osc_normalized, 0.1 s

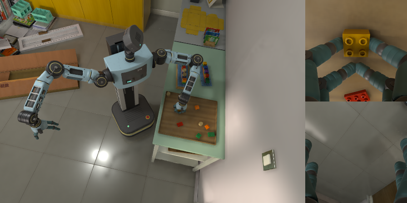R 216 -671 228, 0 0 -100, 0 100 0, 112, tips 19 -66 131, 19 66 131, -19 66 131, -19 -66 131. L 412 258 24, -1 1 -100, 49 87 0, 25, tips 19 21 130, 19 -21 130, -19 -5 125, -19 5 125. Base. Camera 844 -306 1358, -40 27 -88, 47 88 5

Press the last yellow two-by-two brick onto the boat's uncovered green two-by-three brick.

[0.000, 0.000, 0.000, 0.000, 0.000, 0.000, -1.00, 0.000, 0.000, 0.000, 0.000, 0.000, 0.000, 0.000, 0.000, 0.000, 0.000, 0.000, 0.000, -0.018, 0.050, 0.048, 0.000, 0.000, 0.000, 0.82, 0.000, 0.003, 0.010, 0.000, -0.006, 0.006, 0.000, -0.006, 0.006, 0.000, 0.000, 0.000, 0.000, 0.000, 0.000]
